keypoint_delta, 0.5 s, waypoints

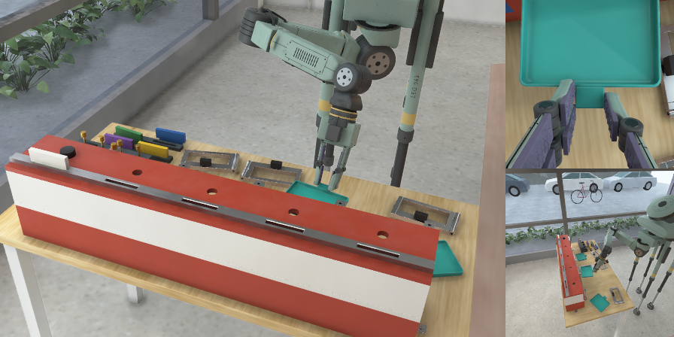R 194 780 1101, -20 91 -36, -87 0 49, 28. Base. Camera 1679, 1 56 83, 100 -2 0

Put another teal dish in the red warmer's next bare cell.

R438506398509499503521499483 B500500500
